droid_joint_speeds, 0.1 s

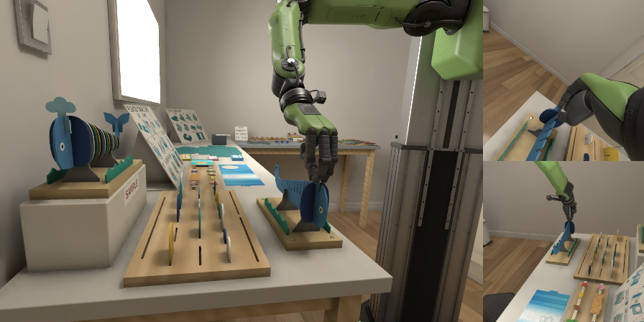R joints -49 98 98 11 77, 411 -424 142, 8 5 -100, 88 46 9, 9, tips 13 36 124, 21 60 125, 4 61 125, -10 40 66. Torso joints 790. Base. Camera 904 -457 250, -96 -22 -18, -23 97 3

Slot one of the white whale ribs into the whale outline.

[0.01, 0.01, -0.01, 0.02, 0.02, 0.89, 0.009, -0.020, 0.000, 0.016, 0.006, -0.003, 0.010, 0.000, 0.000, 0.000, 0.000, 0.000, 0.000, 0.000, 0.000, 0.00]
